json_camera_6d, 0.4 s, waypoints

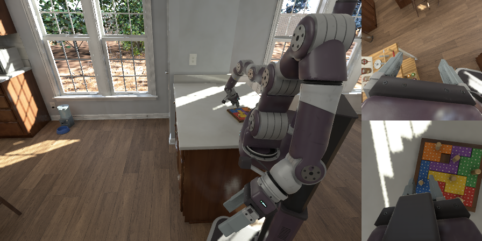R 470 -134 1605, 44 54 72, 60 42 -69, 38. L 123 249 488, -69 66 30, 33 -9 94, 94. Base. Camera 769, 1 -86 -51
{"right": {"position": [0.470, -0.134, 1.605], "rotation": [0.671, -0.729, 0.137, 0.596, 0.419, -0.685], "gripper": 0.038}, "left": {"position": [0.123, 0.249, 0.488], "rotation": [-0.647, -0.746, 0.158, 0.329, -0.086, 0.940], "gripper": 0.094}, "base": [0.000, 0.000, 0.000]}

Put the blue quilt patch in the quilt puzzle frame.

{"right": {"position": [0.470, -0.142, 1.521], "rotation": [0.671, -0.729, 0.138, 0.596, 0.419, -0.685], "gripper": 0.060}, "left": {"position": [0.123, 0.249, 0.488], "rotation": [-0.648, -0.746, 0.157, 0.329, -0.088, 0.940], "gripper": 0.094}, "base": [0.000, 0.000, 0.000]}
